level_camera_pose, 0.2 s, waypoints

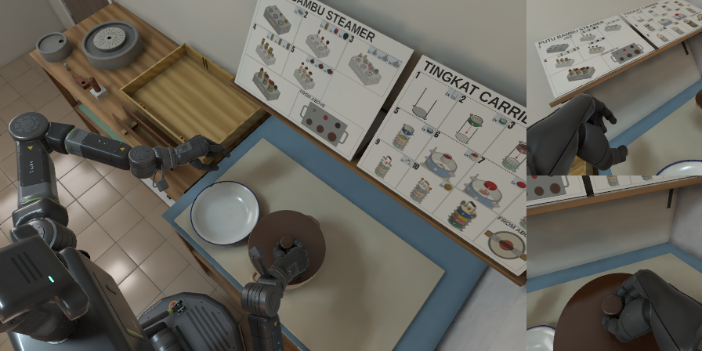R 27 968 319, -17 71 68, 96 -2 26, 10, tips 16 29 124, 15 64 125, 6 45 62, -10 43 55, -22 42 51. L -161 915 558, 63 77 9, -67 60 -43, 25, tips 15 -19 124, 15 -74 125, 7 -44 75, -10 -40 66, -21 -39 59. Base. Camera 1140, -3 87 48, 100 4 0
R507742330483571568596498526010t500500500i500500500m500500500r500500500l500500500 L460729390563577509433560457025t500500500i500500500m500500500r500500500l500500500 B500500500

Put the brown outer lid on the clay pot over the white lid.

R507742330483571568596498526014t500497500i500503500 L460729390563577510433560457025l500500499
